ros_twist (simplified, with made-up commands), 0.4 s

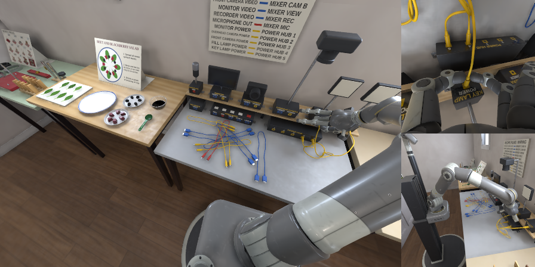R 682 -307 116, 43 27 -86, 7 94 33, 7, tips 0 -16 158, 30 121 160, 0 14 161, -30 125 157. Base. Head 16 52. Camera 12 177 701, 59 17 -79, 28 -96 0

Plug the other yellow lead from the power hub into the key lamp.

twist: {linear: {x: 0.000, y: 0.000, z: 0.000}, angular: {x: 0.00, y: 0.00, z: 0.00}}
gripper: {position: 0.000}
thumb: {thumb_x: 0.000, thumb_y: 0.023, thumb_z: -0.017}
index: {index_x: 0.000, index_y: -0.012, index_z: 0.008}
middle: {middle_x: 0.000, middle_y: -0.042, middle_z: -0.026}
ring: {ring_x: 0.000, ring_y: -0.010, ring_z: 0.007}
cmd_vel: {linear: {x: 0.000, y: 0.000}, angular: {z: 0.000}}
head: {pan: 0.00, tilt: 0.00}
